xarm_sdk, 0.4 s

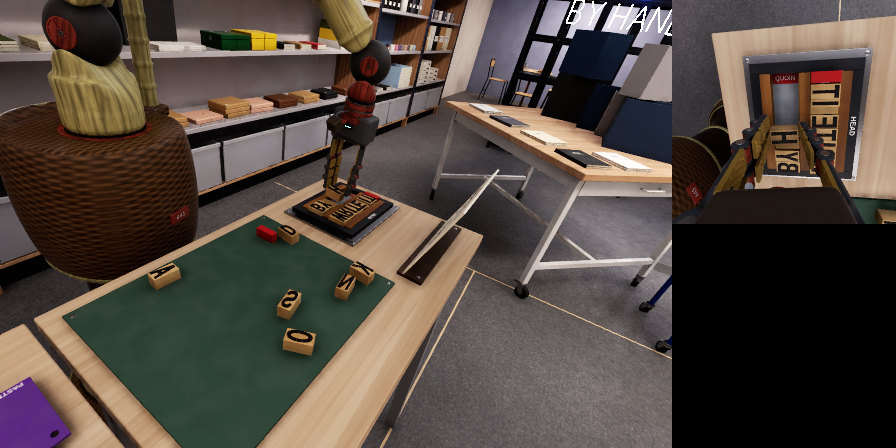R 556 159 59, -11 4 -99, 95 -28 -12, 41. Base. Camera 745 -567 411, -21 82 -53, 94 32 12
arm.set_servo_cartesian([555.5, 159.0, 59.2, -173.3, -0.2, 73.8])
arm.set_gripper_position(264)
base.move(0.0, 0.0, 0.0)

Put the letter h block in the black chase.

arm.set_servo_cartesian([558.4, 158.8, 51.0, -173.8, -0.2, 73.8])
arm.set_gripper_position(240)
